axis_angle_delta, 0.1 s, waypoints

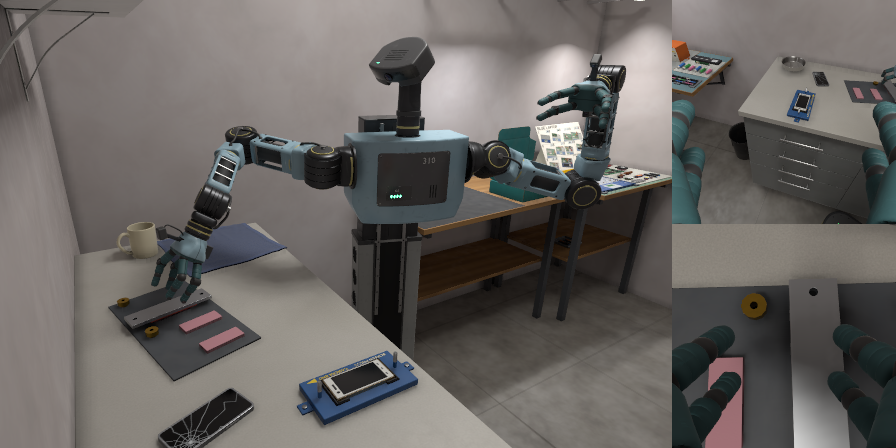R 246 -617 954, 32 -48 -82, -84 -54 -1, 63, tips 19 -40 131, 19 40 131, -19 40 131, -19 -40 131. L 289 300 1330, 55 -78 -30, -81 -58 4, 112, tips 19 66 131, 19 -66 131, -19 -66 131, -19 66 131. Base. Camera 1184 -394 1440, -92 16 -35, 17 98 -1

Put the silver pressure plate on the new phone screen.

right position: -2.6 -2.5 -2.5; rotation: -0.40 0.21 0.89 1.1; gripper: 6.3; thumb: 0.0 0.1 0.0; index: 0.0 0.0 0.0; middle: 0.0 0.0 0.0; ring: 0.0 0.0 0.0
left position: 0.1 0.0 0.0; rotation: -0.10 -0.76 0.65 0.1
base: 0.0 0.0 0.0
